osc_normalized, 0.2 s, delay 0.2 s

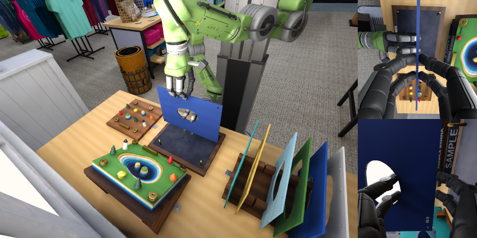R 501 -13 130, 100 1 1, 1 0 -100, 61, tips 18 -39 147, 18 38 146, -18 38 146, -18 -38 146. L 505 -30 284, 0 0 -100, 100 1 0, 0, tips 18 8 146, 18 -8 147, -18 -8 147, -18 8 147. Base. Camera 873 235 622, -55 -44 -71, -54 83 -10

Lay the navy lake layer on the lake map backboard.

[0.000, 0.000, 0.000, 0.000, 0.000, 0.000, 0.27, 0.000, 0.000, 0.000, 0.000, 0.000, 0.000, 0.000, 0.000, 0.000, 0.000, 0.000, 0.000, 0.000, 0.000, 0.000, 0.000, 0.000, 0.000, 0.79, 0.000, 0.033, 0.007, 0.000, -0.027, 0.001, 0.000, -0.036, 0.001, 0.000, 0.033, 0.001, 0.000, 0.000, 0.000]
